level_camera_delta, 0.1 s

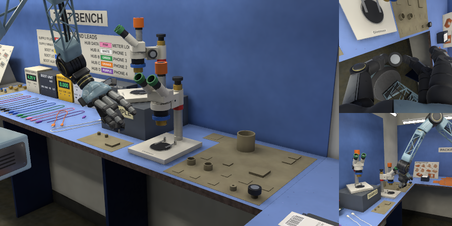R -191 449 1370, 60 75 -27, 36 -57 -74, 33, tips 0 -30 175, 30 95 176, 0 26 177, -30 94 177. Base. Camera 599, 0 29 96, 100 2 0

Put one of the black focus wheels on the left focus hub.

R481496561483485497486t500519494i500500500m500473490 B500500500
